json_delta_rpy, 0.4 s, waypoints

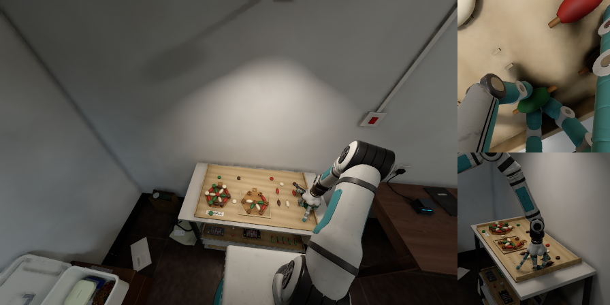R 515 -244 30, 0 0 -100, -1 -100 0, 18, tips 0 -16 145, 101 -33 139, 10 14 145, -10 14 145, -97 -31 142. Base. Camera 24 194 954, 70 7 -71, 10 -99 0

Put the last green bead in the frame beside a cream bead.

{"arm": {"position": {"x": 0.6, "y": 5.1, "z": 24.0}, "rotation": {"roll": 0.0, "pitch": 0.1, "yaw": 0.5}, "grip": 0.02, "thumb": {"thumb_x": 0.0, "thumb_y": 8.5, "thumb_z": -4.3}, "index": {"index_x": 0.2, "index_y": 0.3, "index_z": 0.0}, "middle": {"middle_x": -4.0, "middle_y": -6.3, "middle_z": -3.9}, "ring": {"ring_x": 4.1, "ring_y": -5.9, "ring_z": -3.3}, "little": {"little_x": -2.8, "little_y": -0.6, "little_z": -2.2}}}
